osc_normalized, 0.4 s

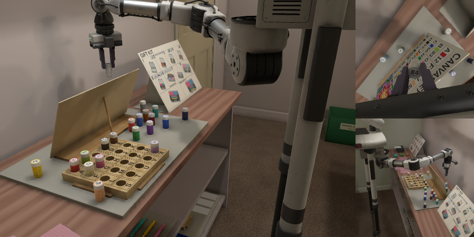R 808 -245 259, 5 -6 -100, -67 -75 1, 25. Base. Camera 188 767 525, 29 -87 -39, -95 -31 -1

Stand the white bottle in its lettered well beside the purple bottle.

[-0.344, 0.357, 0.230, 0.000, 0.000, 0.000, 0.67, 0.000, 0.000, 0.000]
